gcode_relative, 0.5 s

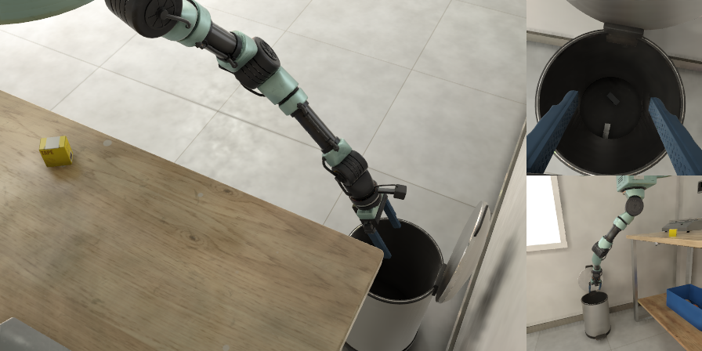R 508 194 428, 50 7 -86, 10 -99 -2, 80. Camera 611 -604 1558, -32 56 -77, 88 47 -1

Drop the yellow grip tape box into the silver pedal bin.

G91 G1 X-0.3 Y0.2 Z47.8
